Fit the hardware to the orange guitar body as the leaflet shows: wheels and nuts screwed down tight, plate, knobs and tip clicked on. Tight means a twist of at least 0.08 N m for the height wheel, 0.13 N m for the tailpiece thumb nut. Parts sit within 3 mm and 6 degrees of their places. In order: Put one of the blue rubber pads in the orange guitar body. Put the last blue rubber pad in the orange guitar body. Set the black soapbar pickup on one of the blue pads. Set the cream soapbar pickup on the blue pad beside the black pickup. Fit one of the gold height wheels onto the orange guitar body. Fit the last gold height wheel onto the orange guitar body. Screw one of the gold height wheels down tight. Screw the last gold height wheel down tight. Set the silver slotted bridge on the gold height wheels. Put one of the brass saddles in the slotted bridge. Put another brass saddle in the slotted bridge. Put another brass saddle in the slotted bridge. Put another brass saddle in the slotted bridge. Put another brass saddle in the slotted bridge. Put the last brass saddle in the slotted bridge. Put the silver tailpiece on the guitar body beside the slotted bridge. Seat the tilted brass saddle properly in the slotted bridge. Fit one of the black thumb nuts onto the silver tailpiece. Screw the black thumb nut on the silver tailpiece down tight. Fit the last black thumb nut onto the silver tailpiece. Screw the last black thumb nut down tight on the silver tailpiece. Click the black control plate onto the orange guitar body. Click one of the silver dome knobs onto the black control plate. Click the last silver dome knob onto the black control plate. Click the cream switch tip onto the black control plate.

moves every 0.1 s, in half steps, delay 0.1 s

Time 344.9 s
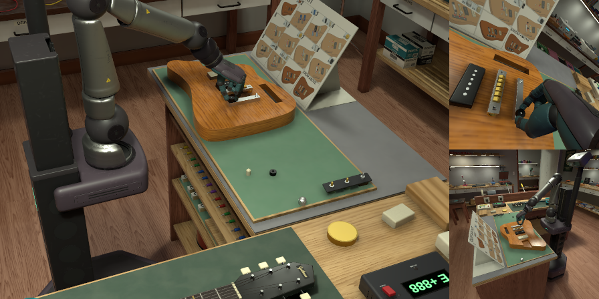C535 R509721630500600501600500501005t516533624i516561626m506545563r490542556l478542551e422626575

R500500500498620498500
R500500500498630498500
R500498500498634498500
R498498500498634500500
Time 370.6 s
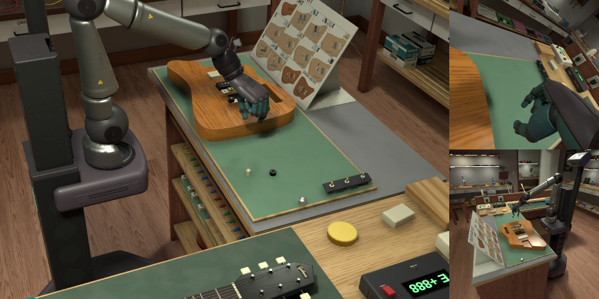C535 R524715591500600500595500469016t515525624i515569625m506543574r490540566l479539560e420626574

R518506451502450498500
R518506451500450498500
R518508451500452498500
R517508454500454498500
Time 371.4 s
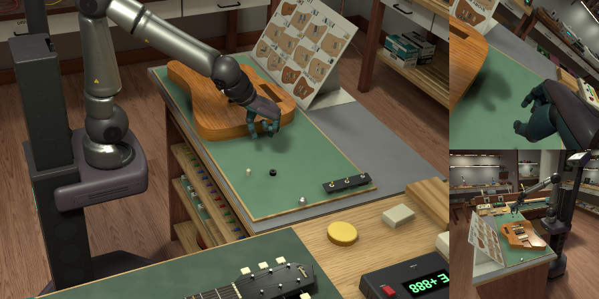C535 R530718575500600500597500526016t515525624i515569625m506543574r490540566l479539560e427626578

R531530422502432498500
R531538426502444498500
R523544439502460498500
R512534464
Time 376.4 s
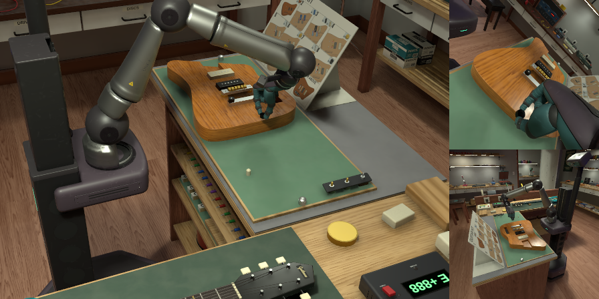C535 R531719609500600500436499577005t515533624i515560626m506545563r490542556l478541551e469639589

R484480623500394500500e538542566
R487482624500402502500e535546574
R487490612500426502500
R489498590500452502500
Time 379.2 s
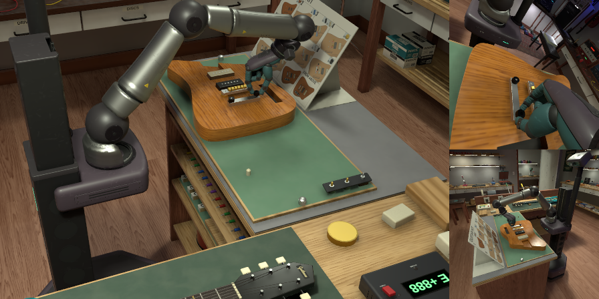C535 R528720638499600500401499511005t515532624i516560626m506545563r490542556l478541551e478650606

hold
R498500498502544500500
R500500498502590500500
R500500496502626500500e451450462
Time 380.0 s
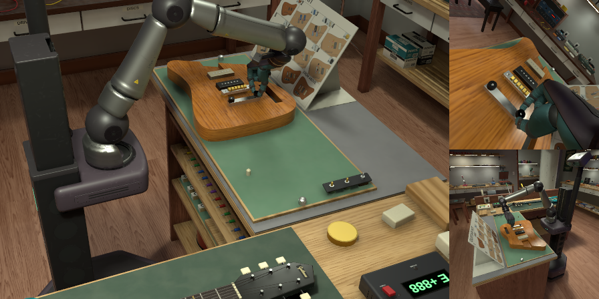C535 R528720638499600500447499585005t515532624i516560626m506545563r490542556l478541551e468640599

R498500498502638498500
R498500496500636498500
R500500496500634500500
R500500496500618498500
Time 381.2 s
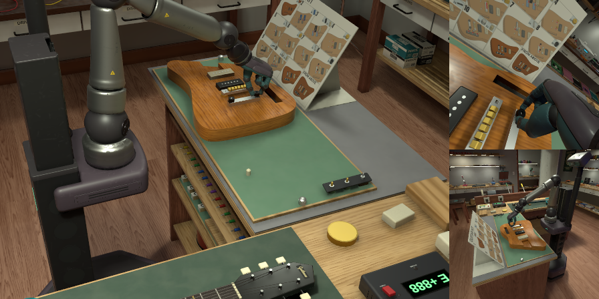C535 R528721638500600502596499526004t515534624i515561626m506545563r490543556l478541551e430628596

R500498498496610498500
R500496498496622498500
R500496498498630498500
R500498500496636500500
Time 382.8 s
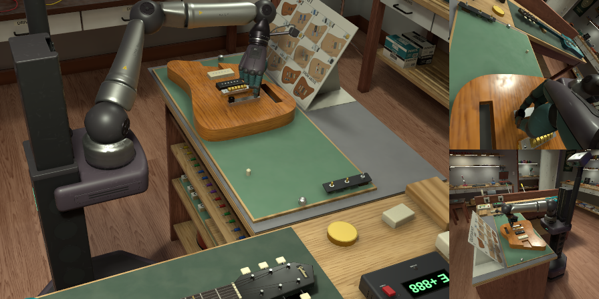C535 R528721638500600499476499403005t515533624i515561626m506545563r490543556l478541551e445667648

R498492498500418500500t500499500i500501500
R498490498500384500500t500497500i500503500
R498492496500370498500t500495500i500504500
R500494496500366498500
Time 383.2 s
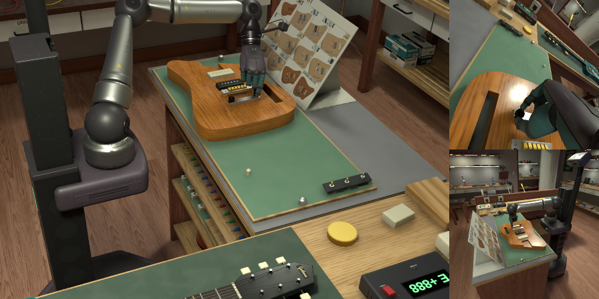C535 R528720638500600500521500402008t515531624i515564626m506545563r490543556l478541551e435662647

R500498496500366498500t500498500i500503500m500500502r500499501l500499501
R500498496498366498500r500499502l501498503
R500500496500364498500i500500499m500499507r500498506l501498505
R498502498500366498500m500499504r500499504
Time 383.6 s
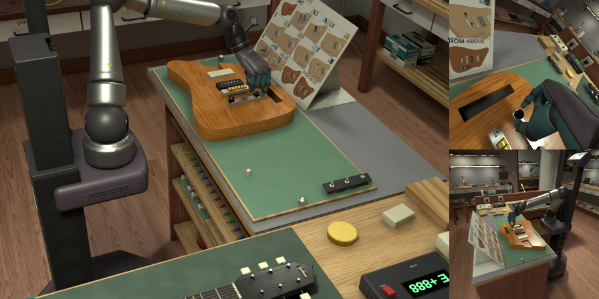C535 R528719638500600500584500445013t515528624i515567626m506545565r490541557l478540553e421646632

R498502498500370500500m500499507
R498500498502384498500t500499500m500500505r500501504l500500502
R500496498502400498500m500500505
R500494498502414496500l500500502
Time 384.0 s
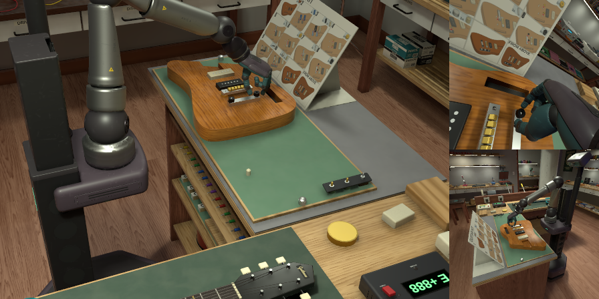C535 R528721638499600500599501515012t515527624i515566625m506543572r490541563l478539557e426630605

R500494498502420498500r500500502
R500494496502422498500l501500502
R500494496504424498500r500499501
R500494498504422498500
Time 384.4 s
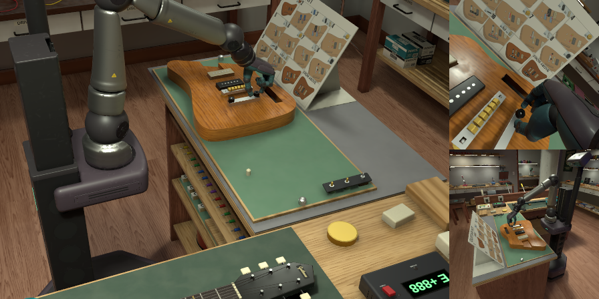C535 R528720638500600499581500558013t515527624i515566625m506543574r490541565l479539559e434628591

R500496500502408500500
R502496500502390500500e577518519
R502498500502374500500
R502496500504366502500
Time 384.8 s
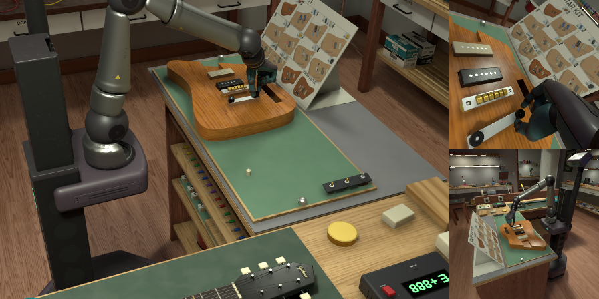C535 R528720638500600499539500592013t515527624i515566625m506543574r490540566l479539560e442629590

R500498498502364502500
R500498496502366502500
R498500496500366502500e605560532
R498502496500366502500
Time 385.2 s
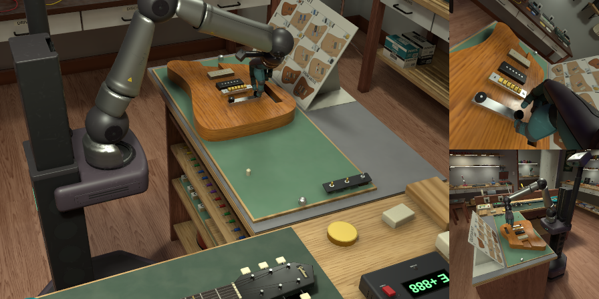C535 R528719639501600501462500592013t515527624i515566625m506543574r490540566l479539560e460635595

R498506496500366502500
R500506496498368502500
R500504496498402502500
R500500498498444502500
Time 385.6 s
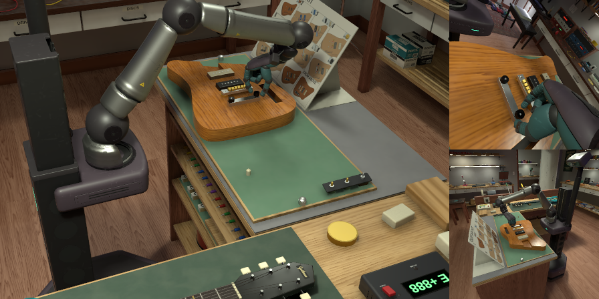C535 R528720638500600501408500539013t515527624i515566625m506543574r490540566l479539560e474645601

hold
hold
hold
Rt500502500i500498500
Ri500497500
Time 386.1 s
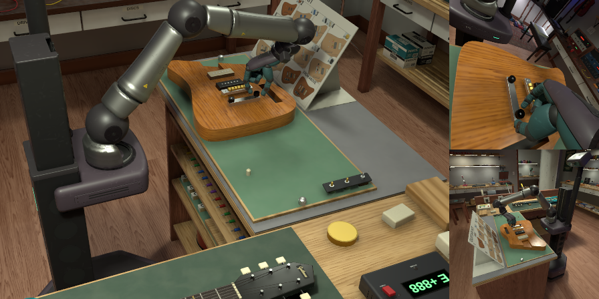C535 R528720638499600501403499525013t515527624i515566625m506543574r490540566l479539560e477649603

Rt500504499i500496499m500500499r500500499l500500499
Rt500503500i500497500m499500500r500500501l499500500
Ri500498501l500500501
Rt500502501m500500501r500500501l500500501
Rt500503500i500496500l501500500
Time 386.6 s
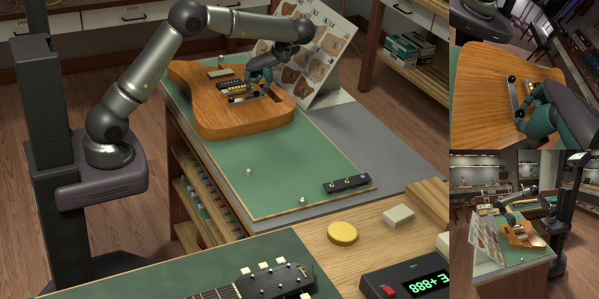C535 R528720638499600500403499525007t515531624i516563625m506543574r490540566l478539560e477649603

Rt500499500i500498499
Rt500504499i500495498m500500499r500500499l500500499
Rt500508498i501491498m500500497r500500497l500500497
R500500496500502500500i501492498l501500497
R500500496500534500500i501492498m500500497r500500497e487488495
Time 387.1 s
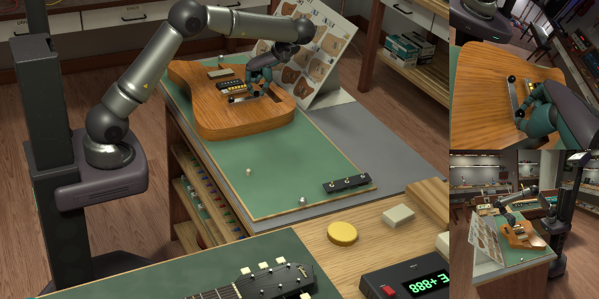C535 R528720638499600500403499525005t515532624i515560625m506543572r490540565l479539558e477649603

R500500496500578500500t501508498m500500497r500500497l501501497
R500498496500614498500m500500497r500500497
R500498496500630498500m500500497r500500497l500500498
R500498496500634500500m500500497r500500497l500500498
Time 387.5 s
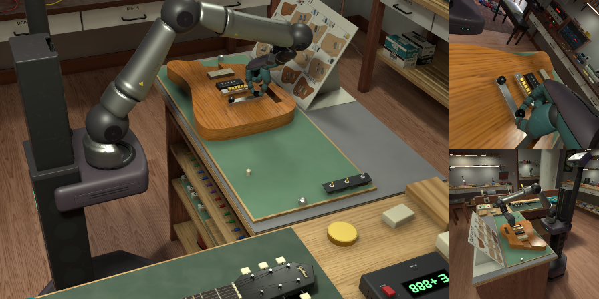C535 R528721638500600500423500564004t514532624i516560625m506544569r490540561l479540555e473644601

R500498496502634500500e404442473
R500498496502634500500m500500497r500501497l500501498
R500498496500634498500
R500500496500636498500m500500497
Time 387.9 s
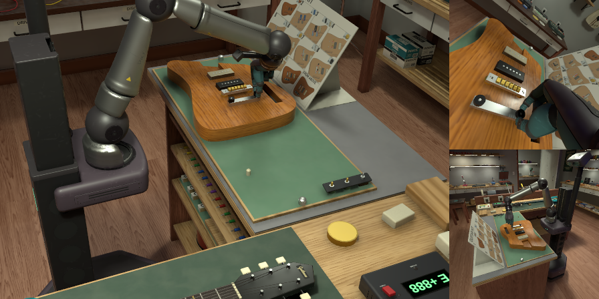C535 R528721638499600500490500599005t514532624i516560625m507544565r490541558l479540552e458635595

R498500496500634498500m500501498r499501499l500501499
R498500496500620498500
R498500496500600498500
R498500496500586498500t503507498r500502499
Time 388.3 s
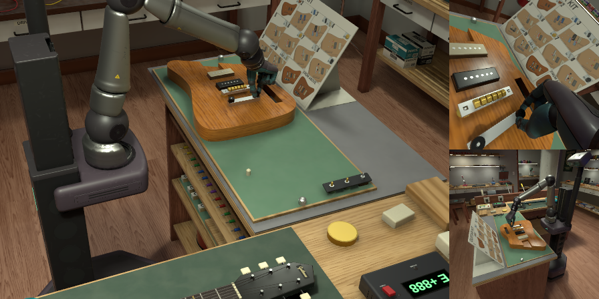C535 R528721638499600500560500580005t514533624i515561626m507545563r490542557l478541551e441629591

R498500496500578498500
R498498498500576498500
R498500498500574498500e458506549
R498500500498574498500
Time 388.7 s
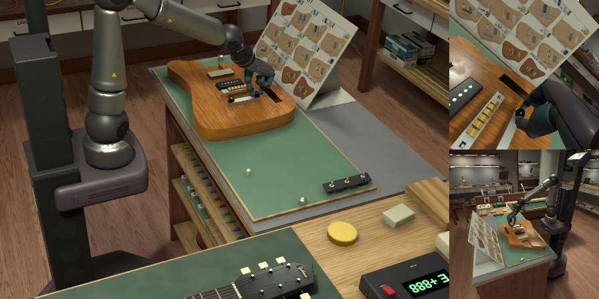C535 R528721638500600501590500544004t516533624i515561626m507545563r490543556l478541551e434628592

R498500500498586498500
R500498498498604498500
R500496498498620498500
R500496500498630496500
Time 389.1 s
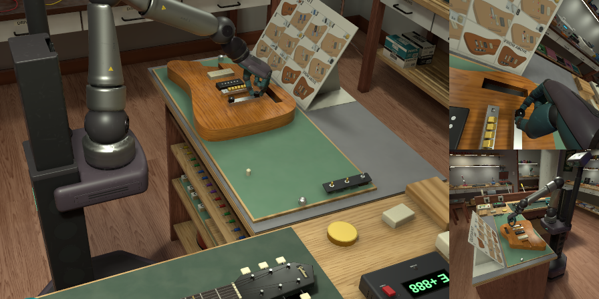C535 R528721638500600501600501493005t516533624i515560625m507545563r490543556l478541551e426631607

R498496500498634498500
R498496500498634498500
R500498500498634500500
R500498500498634500500
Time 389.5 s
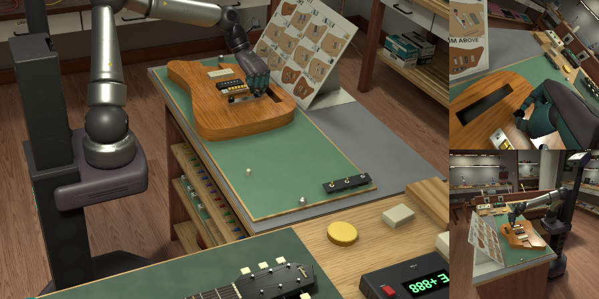C535 R528721638501600500566500425005t515532624i516560625m507545563r490543556l478541551e422647634

R500498500498634502500
R500500500500634502500
R500500500500606502500
R498500498500564502500
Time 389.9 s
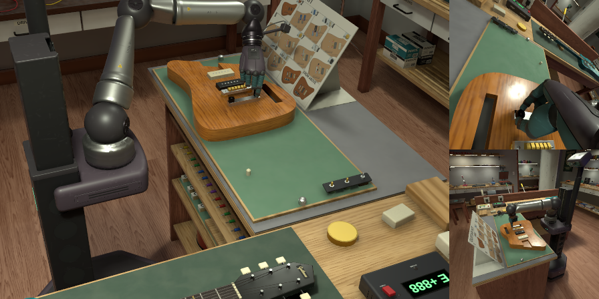C535 R528721638501600499494499400005t515532624i516560625m507545563r490543556l478541551e437663647

R498498498
R498498498500508502500
hold
hold
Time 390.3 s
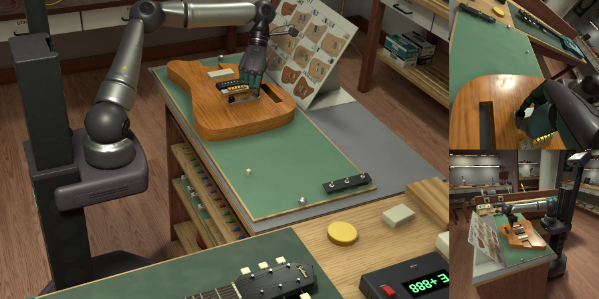C535 R528721638500600499476499403005t515532624i515560625m507545563r490543556l478541551e445667648

R500494498500456502500t501505499i501494498
R500492498500412500500t500501500i500498500e416458490
R498490498500378500500t500499500i500501500e386434473
R498492496500368500500t500496500i500503500e386422453
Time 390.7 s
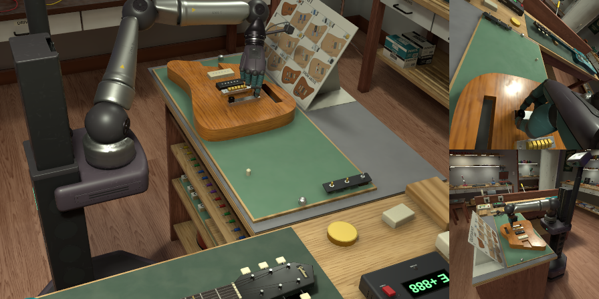C535 R528720638500600499504499400006t515532624i515562626m507545563r490543556l478541551e440664648

R498496496500366500500t500496500i500503500
R500498496500366500500t500498500i500503500
R498500498500366498500t500499500i500503500m500500502r500498503l500500503
R500500498500366498500m500499507r500499503l500499503
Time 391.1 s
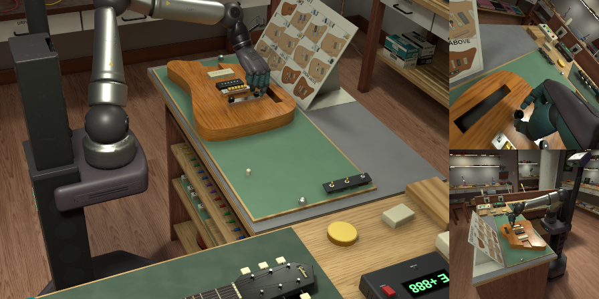C535 R528720638500600500573500432011t515528624i515565626m507545563r490543556l478542551e423650637

R498502498500366498500t500499500m500499505r500498506l501498506
R498502496500370500500m500498505r500499503
R498500498502386498500m500499504l500500503
R498496498502402498500r500500502l500500502
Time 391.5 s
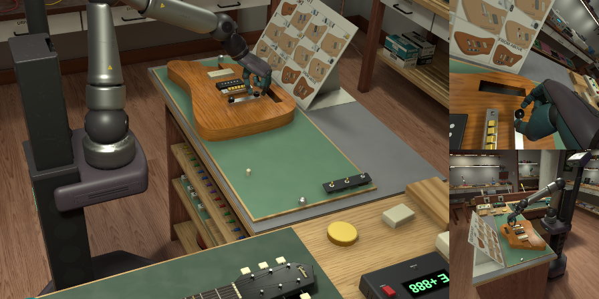C535 R528721638499600499600501502012t515528624i515567626m507543570r490541562l479539557e424633611

R500494498502416498500m500500502r500500503
R500494496502422498500m500501502r500500502
R500494496502424500500r500500502l501500501
R500494498504424500500
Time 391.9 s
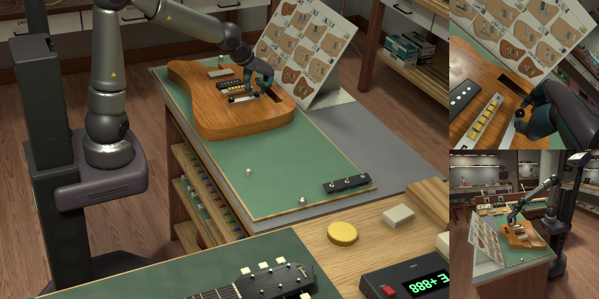C535 R528720638500600499587500550012t515528624i515567626m507543573r490541564l478539559e432628593

R500496500504420500500
R500498500504406500500r500499501
R502498500502388500500e579518517
R502496500502372500500
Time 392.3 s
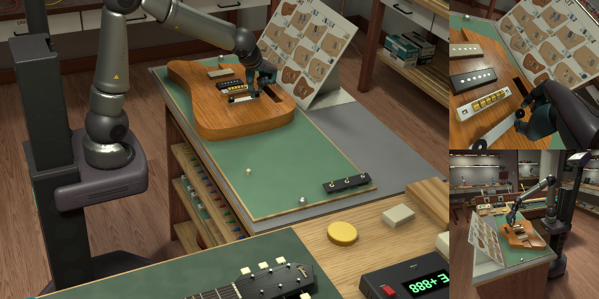C535 R528720638500600499553500585012t515528624i515567626m507543574r490540566l479539559e440628590

R502496500504366502500
R500498498504364502500
R498500496502366504500
R498500496500366502500e605560534
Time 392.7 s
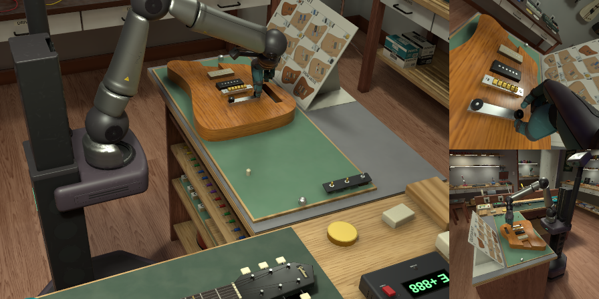C535 R528720638501600500479500598012t515528624i515567626m507543574r490540566l479539559e456633594

R498502496500366502500
R498504496498366502500
R498506496498370504500
R500504496498406504500
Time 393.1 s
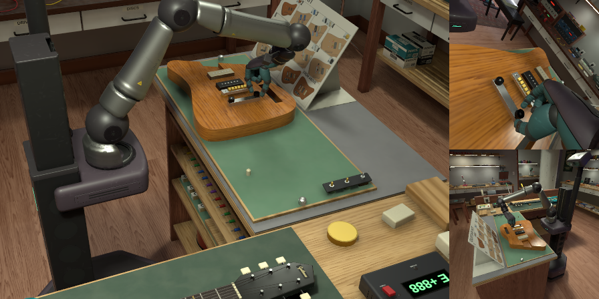C535 R528720638501600501416500554012t515528624i515567626m507543574r490540566l479539559e472643599

R500502498498448502500
hold
hold
hold
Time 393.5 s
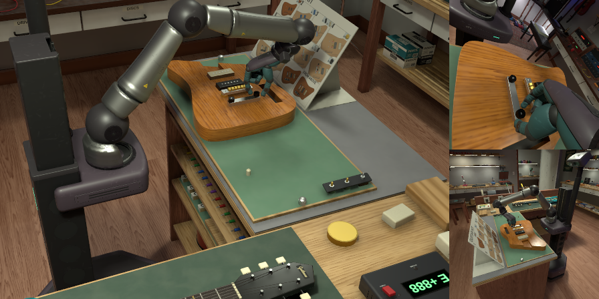C535 R528721638500600500403500525012t515528624i515567626m507543574r490540566l479539559e477648603

Rt500504500i500494499
hold
Rt500504500i500494500
Rt500503500i500501500
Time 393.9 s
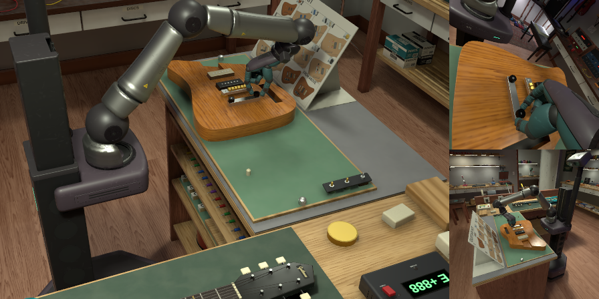C535 R528721638499600500403499525007t515531624i515562625m507543574r490540566l479539559e478649603

Rt500503500i500501500
Ri501495499
Rt500506498i501490498m500500498r500501498l500500498
Rt500507497i501490497m500500497r500500497
R500498498500504500500t500508497i501490497m500500497r500500497l501500497
R500498498500538500500m500500497r500500497e487488493
R500498498500580500500m500500497r500500497l501500498
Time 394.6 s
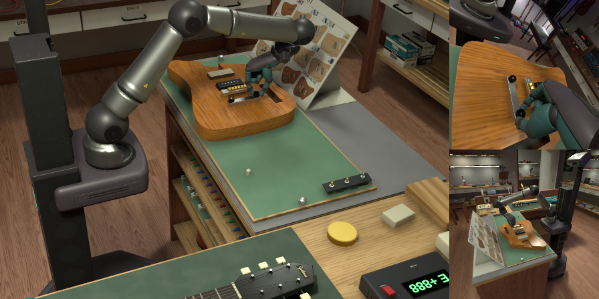C535 R528721638499600500403499525004t515532624i515561625m507544571r490540563l479540557e478649603

R500498496502616500500m500500497r500500497l500500498
R500498496502630500500
R500498496502634500500t502508498m500500497r500500497l500500498
R500498498500634498500e402442473
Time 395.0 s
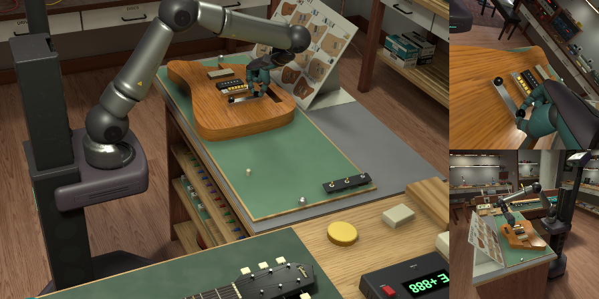C535 R528721638499600500431499572004t514533624i516560625m507544568r490540560l479540555e470642598

R500498498500634498500m500500497r500501498l500501498
R498498496500634498500
R498498496500632498500i501492498m500501498r499501499l500501498
R498498496500630498500
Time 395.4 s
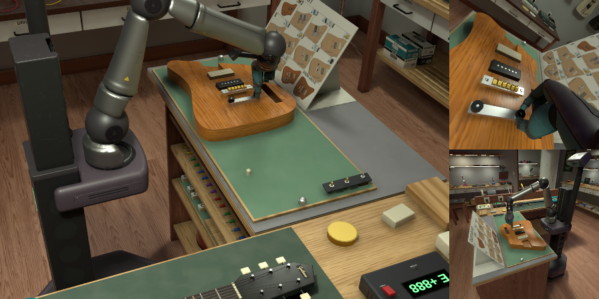C535 R528721638499600500503500600004t515532624i516560625m507544564r491541558l479540552e454632594

R500498496500616498500r500501499l500501499
R498498496500598498500
R500498498500584498500
R498498498498578498500r499502499
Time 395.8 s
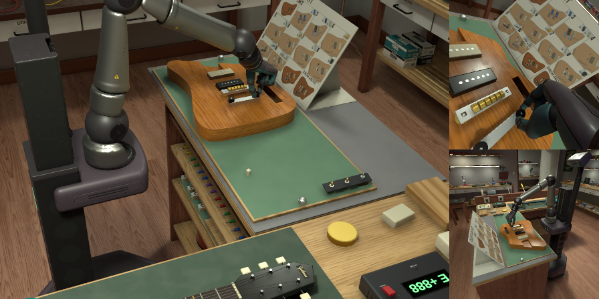C535 R528721638499600501567500574005t515533624i515561626m507545563r490542557l478542551e439628590

R498498498498574498500e460502535
R498498498498574498500
R500498498500574498500
R500500498498588498500
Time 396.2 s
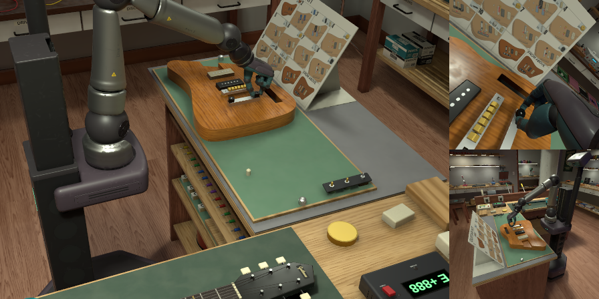C535 R528721638500600501592500538004t515533624i515561626m507545563r490543556l478542551e432628594

R500498498498606498500e443550646
R500496498498622498500
R500494500498630498500
R500494500498634498500
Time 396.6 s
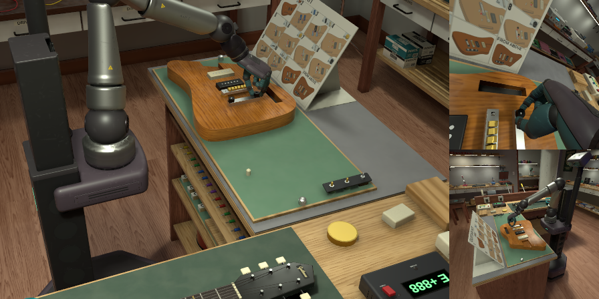C535 R528721638500600500598500482005t515533624i515560626m507545563r490543556l478542551e423634614

R500496500498634498500
R498498500500634500500
R498498500500634500500
R498500500500634502500
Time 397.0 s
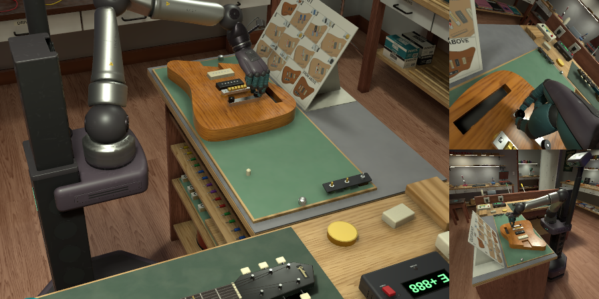C535 R528721638501600499557499418005t514532624i516560626m507545563r490543556l478542551e424652639

R500500500500632502500
R500500498500602504500
R500500498500560504500
Rt503508498
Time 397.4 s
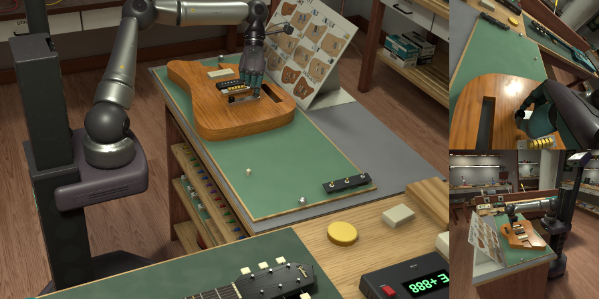C535 R528721638501600498486499401005t514533624i515560626m507545563r490543556l478542551e442666648

R498498498502506502500
hold
hold
R500494498502458500500t502505499i501494498
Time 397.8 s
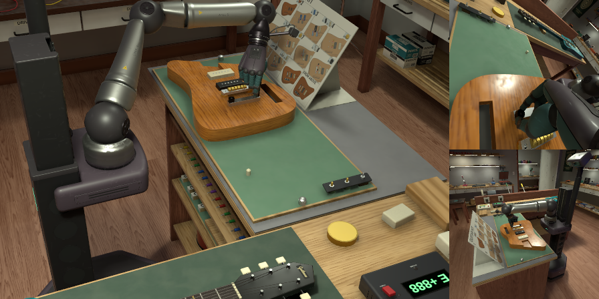C535 R528721638500600499476499403005t515533624i515560626m507545563r490543556l478542551e445667648

R500492498502414500500t500501500i500499500
R500490498500378500500t500498500i500501500e388432471
R500492496500368500500t499496500i499503500e390422453
R500496496498366500500t500495500i500504500e401412429
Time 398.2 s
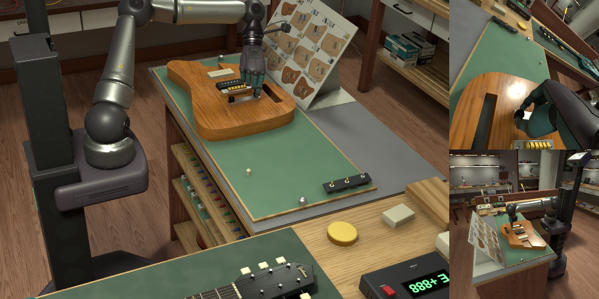C535 R528720638500600500513500401007t516532624i515562626m507545563r490543556l478542551e435661646

R500498496500366500500t500498500i500504500m500500501
R498500498500364498500t500499500m500499505r500499502l500499501
R498500498500364498500i500501499m500499504r500498506l501498505
R498502498500366498500m499499507r500499504l500498504
